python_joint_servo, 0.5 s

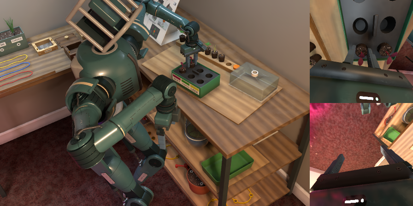R joints 125 60 -101 123 -64 98 -118, 344 -234 301, 0 0 -100, 0 100 0, 110. L joints 77 107 -93 124 -95 75 -28, 263 462 90, -1 -1 -100, -71 -70 1, 33. Torso joints 388. Base. Camera 617 -1012 1191, -27 69 -67, 95 31 -7
right.servo_j([2.189, 1.052, -1.756, 2.139, -1.124, 1.707, -2.053])
right.gripper.move(0.110)
left.servo_j([1.350, 1.860, -1.630, 2.157, -1.662, 1.314, -0.490])
left.gripper.move(0.033)
torso.move(0.388)
base.move(0.000, 0.000, 0.000)

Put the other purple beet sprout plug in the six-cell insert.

left.servo_j([1.349, 1.860, -1.631, 2.156, -1.662, 1.312, -0.490])
left.gripper.move(0.044)
